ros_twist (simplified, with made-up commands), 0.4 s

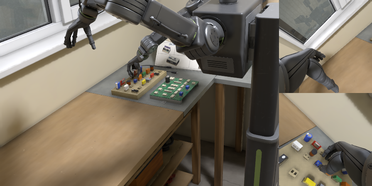R 614 -222 78, 0 0 -100, 100 0 0, 23, tips 12 22 104, 20 57 106, 5 57 105, -8 34 56, -18 33 50. L 503 267 416, 0 0 -100, -100 0 0, 81, tips 13 10 103, 18 -89 104, 3 -90 105, -11 -90 102, -24 -88 86. Base. Camera -308 1170 796, 49 -75 -44, -86 -51 -9

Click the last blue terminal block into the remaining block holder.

right_twist: {linear: {x: -0.001, y: 0.000, z: -0.011}, angular: {x: 0.00, y: 0.00, z: 0.00}}
right_gripper: {position: 0.023}
right_thumb: {thumb_x: 0.000, thumb_y: 0.000, thumb_z: 0.000}
right_index: {index_x: 0.000, index_y: 0.000, index_z: 0.000}
right_middle: {middle_x: 0.000, middle_y: 0.000, middle_z: 0.000}
right_ring: {ring_x: 0.000, ring_y: 0.000, ring_z: 0.000}
right_little: {little_x: 0.000, little_y: 0.000, little_z: 0.000}
left_twist: {linear: {x: 0.000, y: 0.000, z: 0.000}, angular: {x: 0.00, y: 0.00, z: 0.00}}
left_gripper: {position: 0.081}
left_thumb: {thumb_x: 0.000, thumb_y: 0.000, thumb_z: 0.000}
left_index: {index_x: 0.000, index_y: 0.000, index_z: 0.000}
left_middle: {middle_x: 0.000, middle_y: 0.000, middle_z: 0.000}
left_ring: {ring_x: 0.000, ring_y: 0.000, ring_z: 0.000}
left_little: {little_x: 0.000, little_y: 0.000, little_z: 0.000}
cmd_vel: {linear: {x: 0.000, y: 0.000}, angular: {z: 0.000}}
